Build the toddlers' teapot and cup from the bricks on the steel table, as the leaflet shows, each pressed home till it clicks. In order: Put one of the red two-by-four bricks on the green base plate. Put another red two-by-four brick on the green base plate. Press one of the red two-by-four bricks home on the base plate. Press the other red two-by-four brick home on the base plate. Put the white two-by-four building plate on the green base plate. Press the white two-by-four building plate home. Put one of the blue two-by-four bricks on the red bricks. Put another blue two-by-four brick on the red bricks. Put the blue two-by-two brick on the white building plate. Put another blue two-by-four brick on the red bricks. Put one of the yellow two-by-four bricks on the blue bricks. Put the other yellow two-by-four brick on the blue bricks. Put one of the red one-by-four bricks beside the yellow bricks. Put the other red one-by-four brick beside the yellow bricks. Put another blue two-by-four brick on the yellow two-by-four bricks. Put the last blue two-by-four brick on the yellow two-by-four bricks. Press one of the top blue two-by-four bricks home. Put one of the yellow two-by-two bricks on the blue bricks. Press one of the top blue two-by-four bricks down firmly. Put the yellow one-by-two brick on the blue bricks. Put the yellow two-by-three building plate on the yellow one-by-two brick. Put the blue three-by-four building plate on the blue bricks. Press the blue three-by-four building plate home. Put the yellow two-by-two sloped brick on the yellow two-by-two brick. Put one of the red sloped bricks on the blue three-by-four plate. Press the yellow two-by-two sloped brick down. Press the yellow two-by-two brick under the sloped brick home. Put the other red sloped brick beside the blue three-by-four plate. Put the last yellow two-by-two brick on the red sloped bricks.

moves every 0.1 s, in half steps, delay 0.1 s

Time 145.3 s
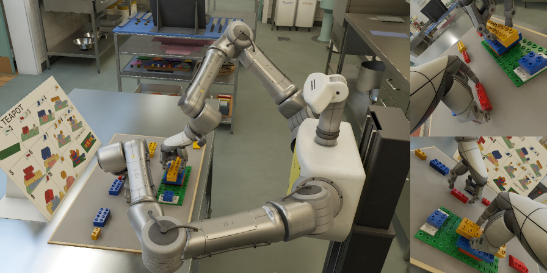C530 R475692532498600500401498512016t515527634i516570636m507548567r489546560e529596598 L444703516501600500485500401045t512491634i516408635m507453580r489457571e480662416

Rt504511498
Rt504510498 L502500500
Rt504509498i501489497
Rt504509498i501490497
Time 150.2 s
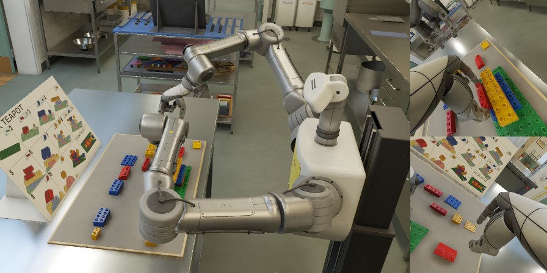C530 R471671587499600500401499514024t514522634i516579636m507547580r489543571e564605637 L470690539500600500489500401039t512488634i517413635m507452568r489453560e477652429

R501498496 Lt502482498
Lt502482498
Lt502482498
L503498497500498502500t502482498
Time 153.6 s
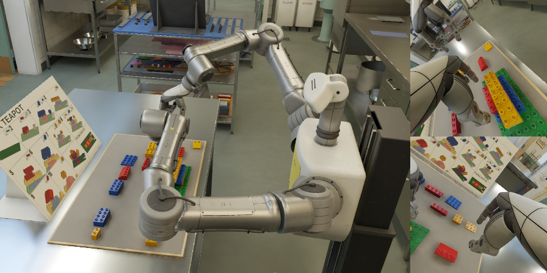C530 R471671586499600500401499514024t514522634i516579636m507547580r489543571e564605636 L468685542498600501490501401053t511497634i516401636m507453573r489455565e477650431

L419506583m500500505
L432538569500502500500m500500503r500501503
L455560543500502502500t500499500
L476562520m500500501e500532533
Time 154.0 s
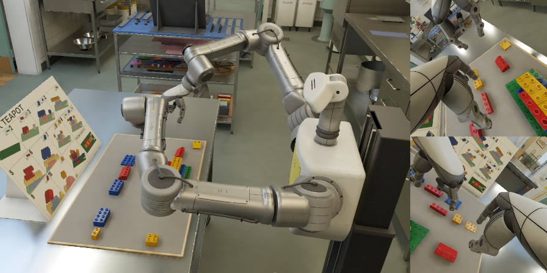C530 R471671586499600500401499514024t514522634i516579636m507547580r489543571e564605636 L452685557501600500488500401063t510504634i516395635m507453579r489457571e475651451

R503496495e495500497 L491550506500500502500
L498532500
hold
L503506497
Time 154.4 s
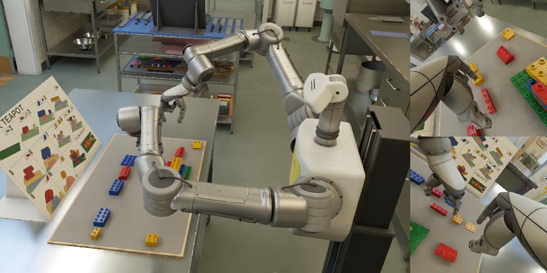C530 R471671586499600500401499514024t514522634i516579636m507547580r489543571e564605636 L449696561500600500487500401062t510503634i516395635m507453580r489457571e475655455

hold
hold
L501516498t500497500i500503500
L501532498500502500500t501493500i500507500
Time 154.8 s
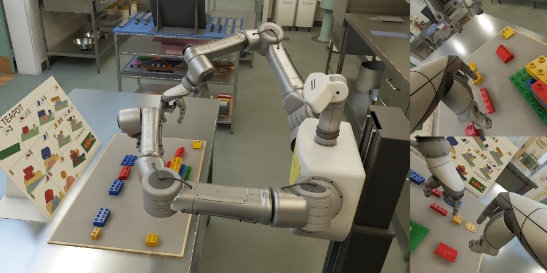C530 R471671586499600500401499514024t514522634i516579636m507547580r489543571e564605636 L449697561500600500487500401062t510503634i516395635m507453580r489457571e475656455

L501534498t501491500i500509500
L501524498t501490500i500510500
L502512500t501490500i500510500
Lt500497500i500502500
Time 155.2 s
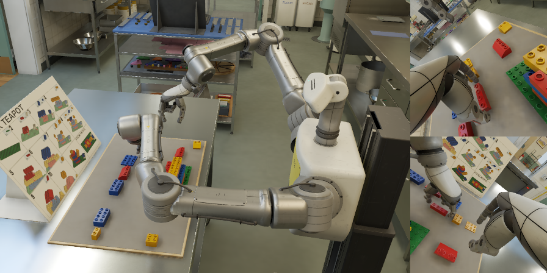C530 R471671586499600500401499514024t514522634i516579636m507547580r489543571e564605636 L449703560500600500486500401045t512492634i516407636m507453580r489457571e475660455

Lt500487499i501512499m500500498r500499498
Lt500499500i500502500m499500500r500499500
Lt500498500i501503500m500500501r500500501
L503492495t500486499i501514499m500500499r500500499
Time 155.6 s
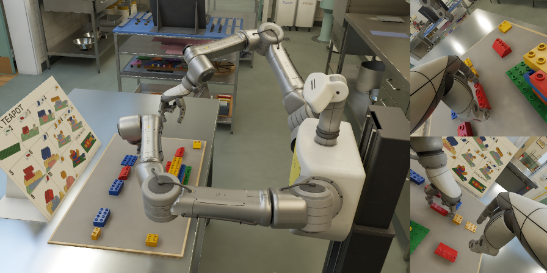C530 R471671586499600500401499514024t514522634i516579636m507547580r489543571e564605636 L449704561500600500486500401040t512488634i516411635m506453579r489456570e475660455

L505464495t502473496i503526496m500500496r500500497
L510430491t502468494i503531494
L528402481t502471494i502528494m500500497r500500497
L550398466500498500500t502472495m500500497r500500497
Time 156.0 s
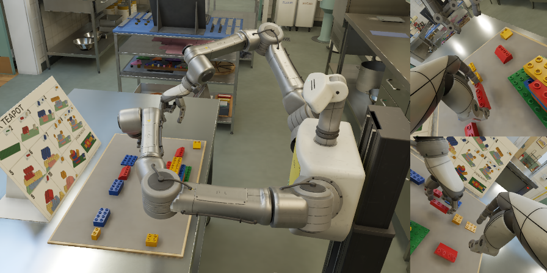C530 R471671586499600500401499514024t514522634i516579636m507547580r489543571e564605636 L450694560500600500486500401037t513486634i517412636m506453576r489456568e475656454

L574416448t502475496i502526496m500500497r500500497e502454438
L594448435t501477496i502523496m500500497r500499497e504468421
L606476426t501479497i501520497m500500497r500499497e507480416
L606498428500500498500t501481498i501518498m500500497r500499497
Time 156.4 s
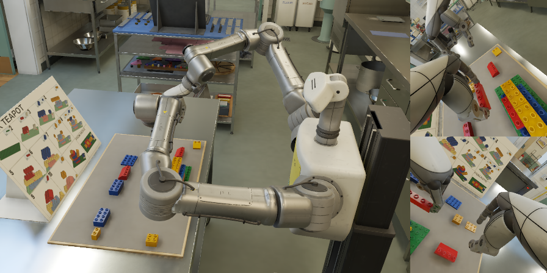C530 R471671586499600500401499514024t514522634i516579636m507547580r489543571e564605636 L467679549499600500487500401037t513486634i517413635m507453572r489455564e476647442

L592526437t501482498i501517498m500500497r500499497
L571548453t501483498m500499497
L541554472t501483498r500499499
L516546488500500498500t501483498
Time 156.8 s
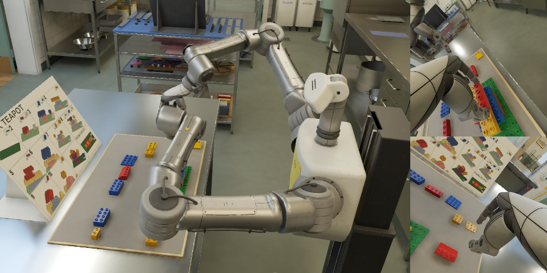C530 R471671586499600500401499514024t514522634i516579636m507547580r489543571e564605636 L484685538499600500488500401038t512486634i516412635m507452568r489454561e478648427

L503528497t501483498i502516498
Lt501483498
Lt501483498
Lt501483498i501517498
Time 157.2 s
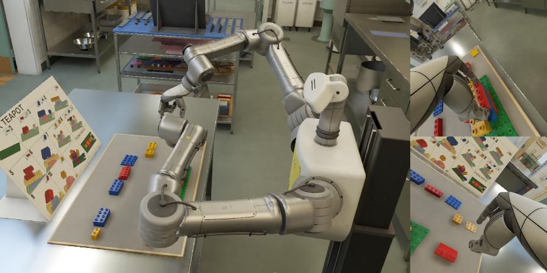C530 R471671586499600500401499514024t514522634i516579636m507547580r489543571e564605636 L484690537499600500488500401038t513486634i517412635m507452568r489454560e478652425

Lt501482498i501518498
L498500499500498500500t501482498
L496502499500496500500t501482498
L498502499t501482498
L500502498t501482498
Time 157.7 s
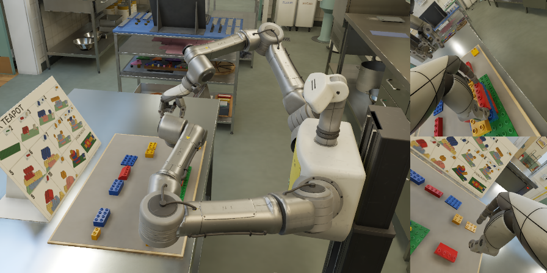C530 R471671586499600500401499514024t514522634i516579636m507547580r489543571e564605636 L484691537500600500489500401038t513486634i517412636m507452568r489454560e478652425

L501504498t501482498
L502504500t501482498
L502502500t501482498
Lt501482498i501517498
